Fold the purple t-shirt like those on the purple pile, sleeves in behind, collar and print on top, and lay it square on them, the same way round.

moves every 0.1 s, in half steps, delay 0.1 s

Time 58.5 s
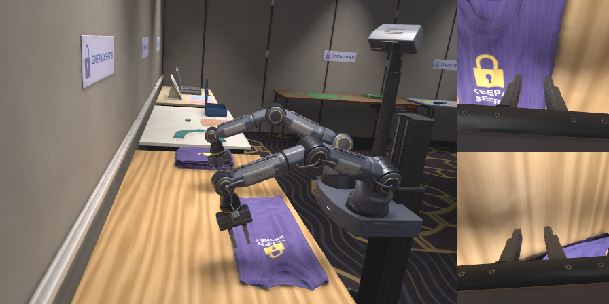C516 R507664689534594503593465510034e559577683 L522664533534594504407535490034e574583549

hold
hold
R504494485499494502500 L511494509501506503500
R508490466497486503504 L521490518503514503504
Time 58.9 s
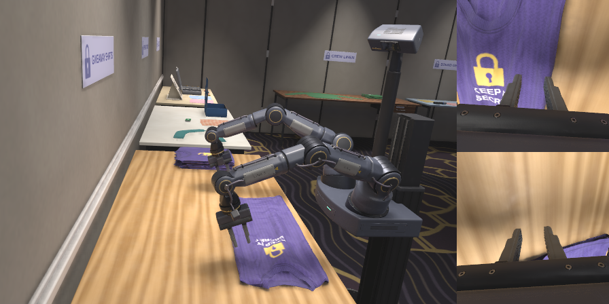C516 R507664689534594503593465511034e559577683 L522664534534594504407535490034e574583549

R514486447493478506500 L530486526504522506500
R515486435492472508506 L536484533507528509506
R516484426492470508500 L539482536507530509500
R516486426491470507509 L539484536507530509508
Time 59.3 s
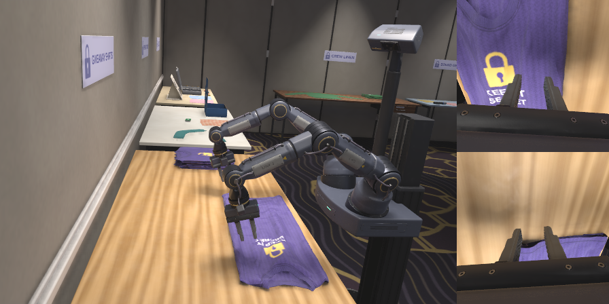C516 R509661675529596505590471532034e563569677 L530661541529596502405528511040e581567549

R515488426491470507500 L539488541507530509500
R514488428492470508511 L541490537506530507503
R514490428492470508500 L538490538508530508500
R515492426491470507500 L538490538507530509500
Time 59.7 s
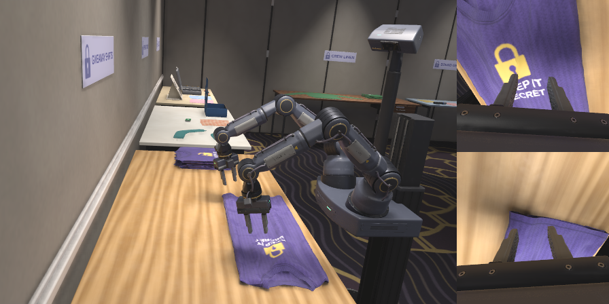C516 R512659660523597505583478551045e565564672 L537659548524597500408522531045e587558550

R515494426491468507500 L540492539507530509500
R513494429492470508505 L538494538508530508505
R514496428492470508500 L537496540508530508500
R513498425491470507500 L539496541505530509500
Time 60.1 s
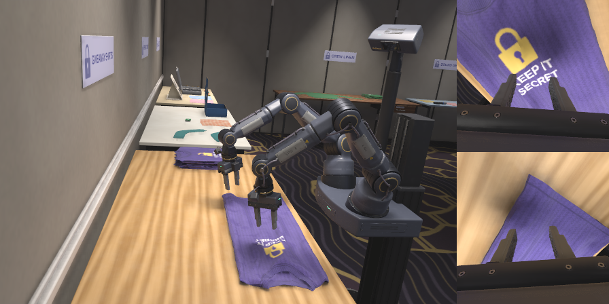C516 R515658642516599503568487573050e569560665 L546658558516599501418513556050e597549549

R513500429493470506500 L538498538503530508500
R514500428495468507503 L539500541504532506503
R514502428496468505500 L539502541502532505500
R512504427496470505500 L539504541502530505500
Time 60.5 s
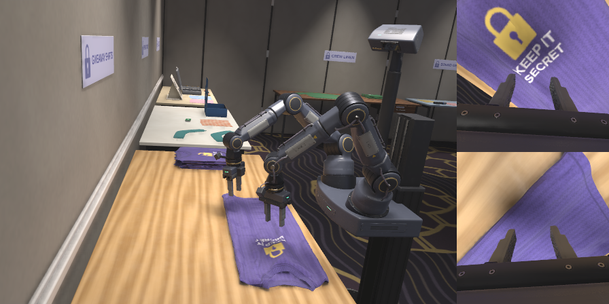C516 R517658625511599502549492587053e570561658 L554658566511599500433507574053e602544550

R511506429498470506500 L539506541502530505500
R514508428498468506503 L539508541502532505503
R513510429496468505500 L539510541502532505500
R512512427496468505500 L540512543502532505500
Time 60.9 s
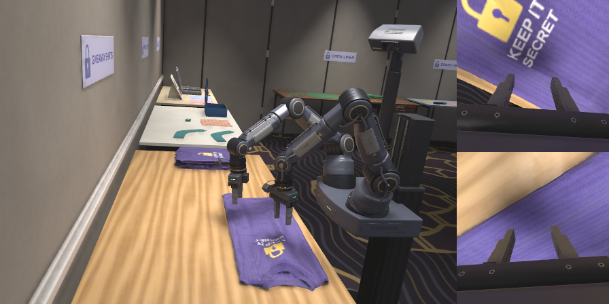C516 R520660609507600502527496596056e571565650 L563660575507600500453504588056e604542552

R512514427498470506500 L540512543502530505500
R513516429497470507503 L539514541502530505503e496498509
R511516429495468507500 L539518541502532505500e493500512
R510518430496470505500 L536518542500530504500e489502519
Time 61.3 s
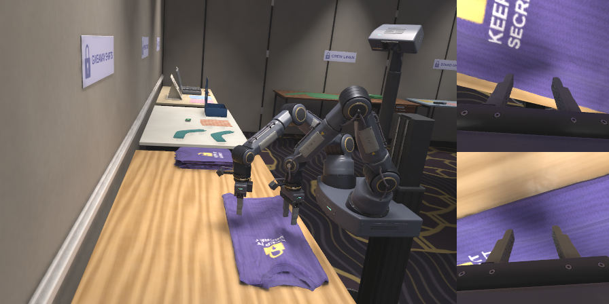C516 R522664593502600501503499600059e572571641 L571664584503600500475501597059e604541555

R508516445498476504500 L531514535500524504500e489502519
R506510461498482504500 L522510525500518504500
R504504480 L512506514501510503500
hold
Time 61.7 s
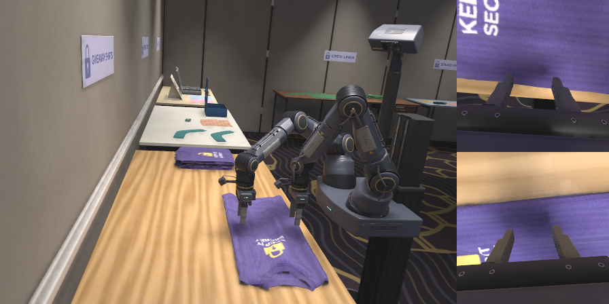C516 R523666583500600500489500599059e573576635 L576666589500600500489500599059e603540559

hold
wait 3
L501498503
R502498505500498500500
L501498503
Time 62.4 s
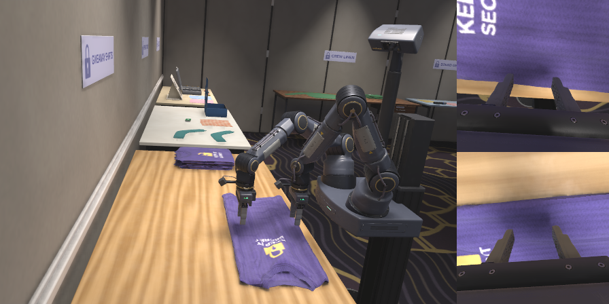C516 R523666584500600500489500599059e573576636 L576666589500600500489500599059e603541559

hold
hold
R498518499500502500500 L498518499
R494538499 L494538498500502500500
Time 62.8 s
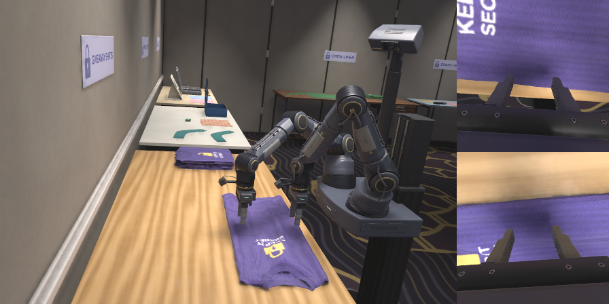C516 R523666584500600500489500599059e573576636 L576666589500600500489500599059e603541559

R491546501500502500500 L493546495
R492540499 L495542496500502500500
R498524499499502502500 L498524499
hold
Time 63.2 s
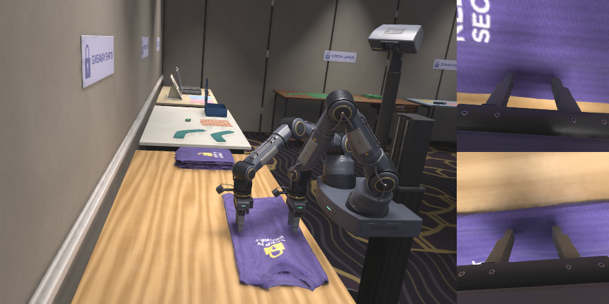C516 R521676583500600500490500600059e571584634 L574676588500600500491500600059e594546562

hold
hold
hold
hold
R501502503 L502500501
